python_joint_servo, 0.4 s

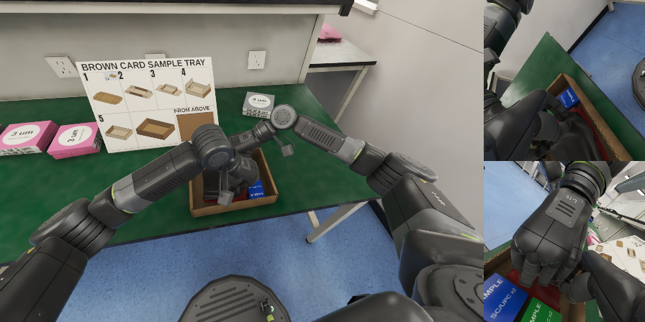R joints 64 47 -59 95 105 -61 -53, 492 -123 58, 2 23 -97, 7 97 23, 0, tips 17 44 122, 22 59 125, 4 58 124, -13 53 122, -28 55 110. L joints 68 4 -67 98 56 -84 -17, 417 -120 58, 21 18 -96, 7 98 19, 0, tips 16 -43 123, 20 -58 126, 4 -57 125, -13 -52 122, -27 -54 109. Torso joints 189. Base. Head -17 43. Camera 149 -26 535, 58 -22 -78, -29 -96 5
right.servo_j([1.114, 0.821, -1.029, 1.662, 1.840, -1.073, -0.930])
right.gripper.move(0.000)
right.move_thumb(0.017, 0.044, 0.122)
right.move_index(0.022, 0.059, 0.125)
right.move_middle(0.004, 0.058, 0.124)
right.move_ring(-0.013, 0.053, 0.122)
right.move_little(-0.028, 0.055, 0.110)
left.servo_j([1.182, 0.070, -1.173, 1.715, 0.979, -1.465, -0.303])
left.gripper.move(0.000)
left.move_thumb(0.016, -0.043, 0.123)
left.move_index(0.020, -0.058, 0.126)
left.move_middle(0.004, -0.057, 0.125)
left.move_ring(-0.013, -0.052, 0.122)
left.move_little(-0.027, -0.054, 0.109)
torso.move(0.189)
base.move(0.000, 0.000, 0.000)
head.move(-0.301, 0.750)

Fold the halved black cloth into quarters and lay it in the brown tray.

right.servo_j([1.069, 0.830, -1.005, 1.638, 1.882, -1.057, -1.001])
right.move_thumb(0.018, 0.067, 0.110)
right.move_index(0.020, 0.041, 0.118)
right.move_middle(0.004, 0.052, 0.121)
right.move_ring(-0.013, 0.054, 0.122)
right.move_little(-0.027, 0.055, 0.110)
left.servo_j([1.188, 0.037, -1.206, 1.676, 0.955, -1.478, -0.298])
left.move_thumb(0.016, -0.053, 0.119)
left.move_index(0.020, -0.049, 0.123)
left.move_middle(0.004, -0.054, 0.124)
left.move_ring(-0.013, -0.052, 0.121)
head.move(-0.303, 0.750)
